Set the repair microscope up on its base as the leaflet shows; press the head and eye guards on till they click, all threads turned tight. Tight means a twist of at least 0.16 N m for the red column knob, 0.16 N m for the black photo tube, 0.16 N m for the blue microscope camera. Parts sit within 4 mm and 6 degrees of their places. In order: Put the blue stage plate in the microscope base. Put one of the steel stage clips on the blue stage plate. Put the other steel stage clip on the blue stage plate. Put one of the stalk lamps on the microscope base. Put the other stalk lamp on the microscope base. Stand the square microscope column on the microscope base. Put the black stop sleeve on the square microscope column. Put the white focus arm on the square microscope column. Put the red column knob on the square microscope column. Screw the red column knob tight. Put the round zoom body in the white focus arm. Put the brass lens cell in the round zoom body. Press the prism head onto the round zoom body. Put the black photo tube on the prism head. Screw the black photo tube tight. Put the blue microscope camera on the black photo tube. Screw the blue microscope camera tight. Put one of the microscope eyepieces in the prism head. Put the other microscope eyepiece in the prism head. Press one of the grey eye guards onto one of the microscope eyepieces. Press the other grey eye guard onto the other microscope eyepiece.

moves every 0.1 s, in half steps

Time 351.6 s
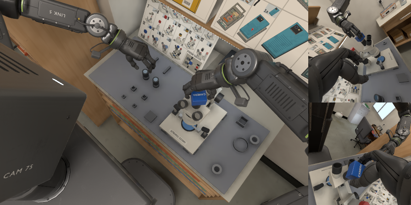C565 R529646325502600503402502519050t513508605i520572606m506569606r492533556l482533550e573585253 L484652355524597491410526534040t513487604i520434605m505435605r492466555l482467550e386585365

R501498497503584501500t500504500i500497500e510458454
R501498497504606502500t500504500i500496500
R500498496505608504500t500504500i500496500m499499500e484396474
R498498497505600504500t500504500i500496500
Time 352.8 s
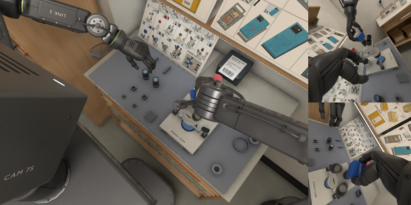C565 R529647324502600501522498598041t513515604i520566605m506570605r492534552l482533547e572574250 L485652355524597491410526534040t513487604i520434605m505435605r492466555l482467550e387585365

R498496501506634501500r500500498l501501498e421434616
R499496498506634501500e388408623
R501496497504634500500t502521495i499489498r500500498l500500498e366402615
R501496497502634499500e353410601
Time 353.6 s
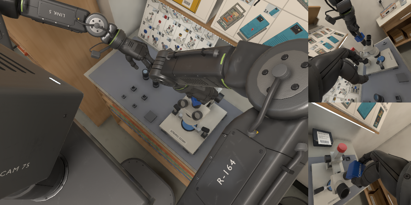C565 R529647325502600503600498495041t512514604i520565605m506569605r492534548l482534543e541556280 L484652355524597491410526534040t513488604i520434605m505435605r492466555l482467550e387585365

Rt503522495i499490499r500501499l500501499
hold
Rt503520496i499491499m499491498
Rt503516498i499493499m499493499r499501499
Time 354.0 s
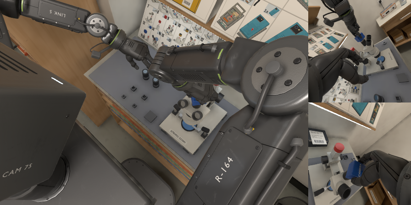C565 R528647325502600502599498484041t513514604i520565606m506569605r492535547l482535542e540556281 L485652355524597491410526534040t513487604i520434605m505435605r492466555l482467550e387584365

Rt502512498i499495499m499494499
R501496494500498500500t500504500i500498500m500498500r500501500
R502496496500496500500t499500500i501500500m501500500r501499501
R501496497500488500500t499499500i500501500m501501500
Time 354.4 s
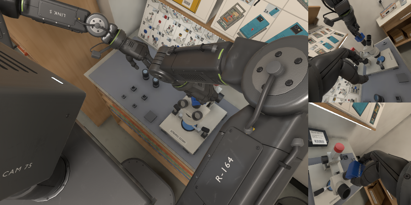C565 R529647325502600502599498485043t513512605i520565606m505569606r492536547l482535542e540556281 L485652355524597491410526534040t513487604i520434605m505435605r492466555l482467550e387584365

R500498496499478498500t500499500i500502500m500502500
R500498496499466498500t500499500i500503500m500503500
R500500496499458498500t500494500i500506500m500506500r500500501l500499501e497482488
R501500497499450498500t500489500i500511500m500511500r499499503l500499503
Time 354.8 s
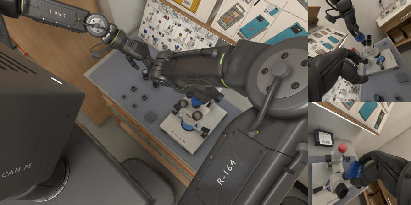C565 R529647325503600502600497502048t513510605i520569606m506572606r492535548l482535543e541554280 L485652355524597491410526534040t513488604i520434605m505435605r492466555l482467550e387585365

R501498497499438498500m500508500l500498505
R500498496499416498500m500503500r499499505e539488460
R500498496496394498500t500498500r500500504e586522438
R500500496496378498500e613544417
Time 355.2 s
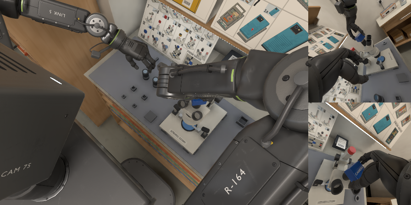C565 R528646325503600502589497546066t513500605i520578606m506579606r492534553l482533547e546552273 L484652355524597491410526534040t513488604i520434605m505435605r492466555l482467550e387585365

R501500494498372497500r500500502l500500501
R501498495499370498500r500500502e598546396
R499498494498368497500l501500501e590552394
R500498496498368497500l501500501e577558399
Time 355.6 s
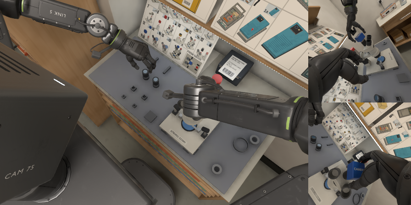C565 R528647324503600501533498595066t513500605i520578606m506579606r492534555l482533548e563560257 L485652355524597491410526534040t513488604i520434605m505435605r492466555l482467550e387585365

R501500497499372498500l500500501e552542421
R503498498502394499500l500500501
R502496499503418501500l500500501
R501494502503436501500e473452514
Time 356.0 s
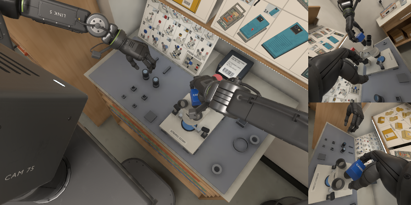C565 R529647324504600502468500595066t513500605i520578606m506579606r492534556l482533550e568562248 L485652355524597491410526534040t513487604i520434605m505435605r492466555l482467550e387585365

R500496504502444499500e498498504
R500496504502440499500
R500498500499418498500
R503498493497396499500
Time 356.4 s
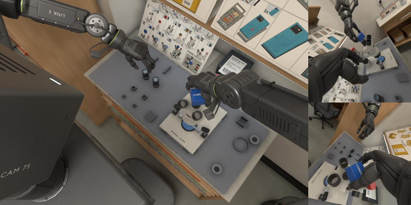C565 R528647325505600503436501577066t513500605i520578606m506579606r492534556l482533550e571568247 L484652355524597491410526534040t513488604i520434605m505435605r492466555l482467550e386585365

R502498492497378499500
R499498494498380501500e500584547
R495498496499414503500
R494498499
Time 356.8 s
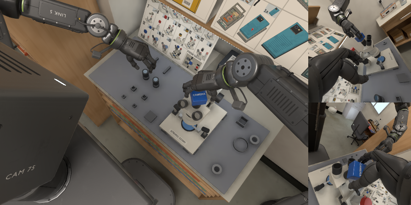C565 R529646324503600504403502523066t513500605i520578606m506579606r492534556l482533550e573585252 L485652355524597491410526534040t513488604i520434605m505435605r492466555l482467550e387584365

hold
hold
hold
hold
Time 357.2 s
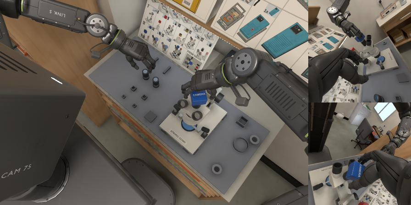C565 R529646325502600504401501516066t513500605i520578606m506579606r492534556l482533550e573586253 L485652355524597491410526534040t513487604i520434605m505435605r492466555l482467550e387584365

hold
Rt500502500i500498500m500498500
Rt500503500i500496500m500496500
hold
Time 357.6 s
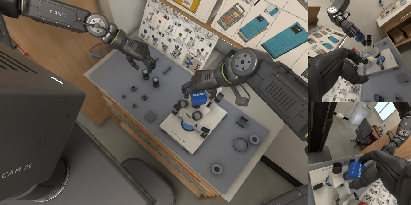C565 R529646325502600504401502516061t513502605i520575606m506576606r492534556l482533550e573586253 L485652355524597491410526534040t513487604i520434605m505435605r492466555l482467550e387584365

Rt500503500i500497500m500496500
R500498496500502500500t500503500i500496500m500495500
Rt500503500m500495500
R501500497500504500500t500503500i500496500m500495500
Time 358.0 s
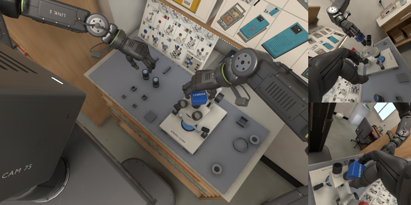C565 R529646325502600504401502517054t513505605i520571606m506571606r492534556l482533550e573585253 L485652355524597491410526534040t513488604i520434605m505435605r492466555l482467550e387584365

R501500497500512500500t500503500i500496500m500494500
R501500497502548499500t500503500i500496500m500494500
R501500497503586501500t500503500i500496500m500499500e510460454
R501498497504606502500t500503500i500495500
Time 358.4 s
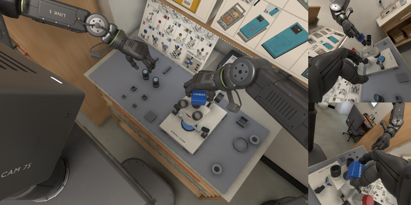C565 R529647325504600503411503546047t513508605i520567606m506570606r492534556l482533550e574583249 L484652355524597491410526534040t513487604i520434605m505435605r492466555l482467550e387584365

R501498497505608504500t500503500i500495500m499500499e486402473
R501496497506598506500t500504500i500499500
R500496496505584504500t500504500e452382518
R496496493503572505500t500504500m500499500e475442508
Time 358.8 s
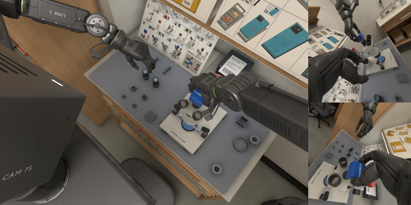C565 R529647325505600503450500586045t513511605i521566606m505571605r492534556l482533550e569565247 L484652355524597491410526534040t513487604i520434605m505435605r492466555l482467550e387585365

R496496493503566505500t500506499i499494499m500496499r500500499e508512490
R500498496502572503500t501513498i499489498m500491498r500500497l500500498e527558486
R502496496504594502500t503520496i498486497m499487497l501500498
R502496499507616503500i498488498e508558533
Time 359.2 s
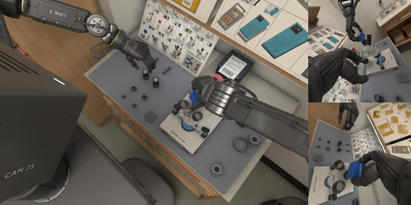C565 R529647324503600501493499600041t512513605i520564605m505569605r492534553l482533548e571570246 L485652355524597491410526534040t513487604i520434605m505435605r492466555l482467550e387585365

R500496500508628502500t503521496i498487498r500500498l501501498e488530564
R498496501508632502500m500489498r500500498e461498594
R497496499507632503500r500500498l500500498e427456615
R499496498504634502500r500500498l500500498e398422621
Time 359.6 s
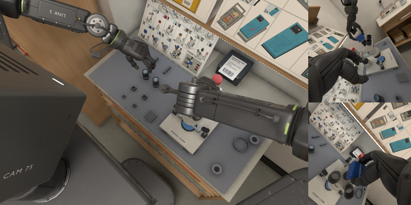C565 R528647325501600502564497577041t513513605i520564605m505568605r492534551l482533546e567571259 L485652355524597491410526534040t513487604i520434605m505435605r492466555l482467550e387585365

R500496496503634501500e372404616
R500496496502634499500r500500498l500500498e356408602
R501494494502634499500e374440582
R500494496503618501500e410474560
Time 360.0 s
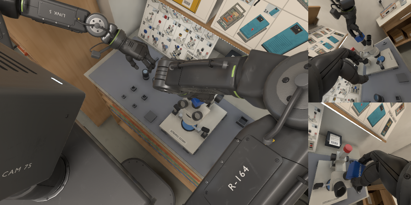C565 R529647325502600502599498510041t513512605i520564606m505568605r492534549l482533544e546557277 L484652355524597491410526534040t513487604i520434605m505435605r492466555l482467550e387585365

R500494496503578501500t501521495r500501498l500501499
hold
R500496496499514498500t501519496i499489498m500491498
R499496494499504498500t501515498i500491499m500493499r499501499l500501499
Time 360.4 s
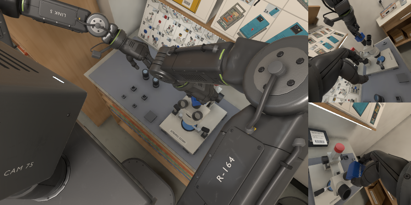C565 R529647325502600503599498485041t512512604i520563606m505568605r492535547l482534543e540556281 L485652355524597491410526534040t513487604i520434605m505435605r492466555l482467550e387584365

hold
Rt501513498i499493499m500494499r500501500
Rt500506499i499497499m500497499
R501496497500496500500t499500500i499500500m500500499r501499500l500499501
R501496497500488500500t500499500i500501500m500501500r500499500
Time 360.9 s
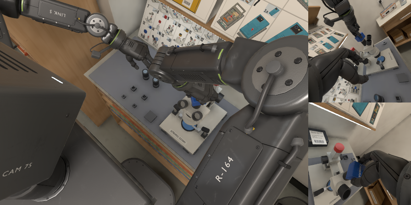C565 R529647325503600502599498485043t512511604i520564606m506569605r492535547l482535543e540556281 L485652355524597491410526534040t513487604i520434605m505435605r492466555l482467550e387584365

R500496496500480500500t500498500i500502500m500502500
R500498496499470498500t500498500i500502500m500503500
R500500496499460498500t500496500i500505500m500505500e498484489
R501500497499450498500t500492500i500511500m500509500r500500503l500500502
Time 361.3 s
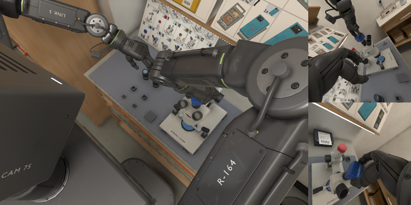C565 R529647324503600502600497501049t512508604i520567606m506572605r492534547l481534543e541554280 L484652355524597491410526534040t513487604i520434605m505435605r492466555l482467550e387584365

R501498497499442498500t500492500i500511499m500508500r500499503l501499503
R500498496497422499500m500504500r500499506
R500500496496398498500l501499504e575514442
R500500496498380497500i500501500e611544420
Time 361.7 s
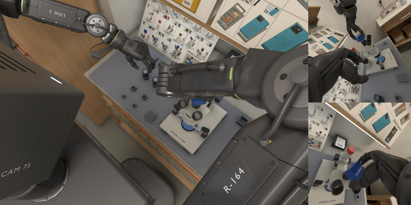C565 R529647325503600502590497543065t512501604i520578605m506579605r492533553l482533547e545552274 L484652355524597491410526534040t513488604i520434605m505435605r492466555l482467550e387585365

R500500496498372497500r500501503l500500503
R501498495499370498500r500500501e599544397
R500498496498368497500r500500501e590550394
R500498496498368497500e581556394
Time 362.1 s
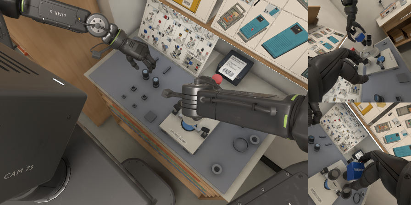C565 R529647325503600501545498589065t512500604i520578605m506579605r492534555l482533550e563559258 L485652355524597491410526534040t513487604i520434605m505435605r492466555l482467550e387585365

R500500496498370497500e558546415
R502498496502390499500e525514449
R502496499503414501500
R500496500501434502500e471450513
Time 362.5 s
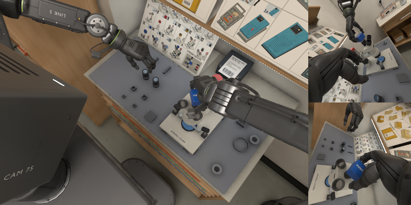C565 R528647324504600502469500595065t512500604i520578605m506579605r492533555l482533550e568563248 L485652355524597491410526534040t513487604i520434605m505435605r492466555l482467550e387585365

R500496504502444499500
R500494504502446499500e527550486
R501496502501428497500
R504500495497402499500
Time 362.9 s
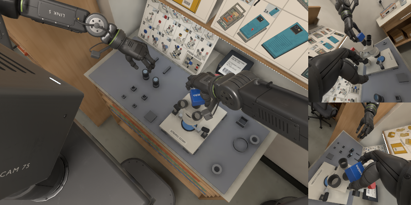C565 R528647325505600503439501579065t512500604i520578605m506578605r492533555l482533550e570567248 L484652355524597491410526534040t513488604i520434605m505435605r492466555l482467550e387585365

R505500492497382499500
R499498494497374502500e504596545
R495496496499402503500
R493496497499442503500m500499500
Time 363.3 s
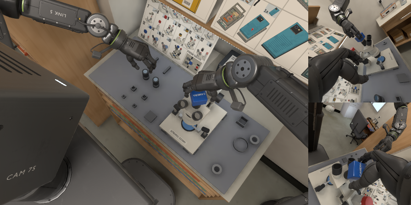C565 R529647324503600503403502525066t512500604i520578605m506579605r492533555l482533550e573584251 L485652355524597491410526534040t513487604i520434605m505435605r492466555l482467550e387585365

R496498498
hold
hold
hold
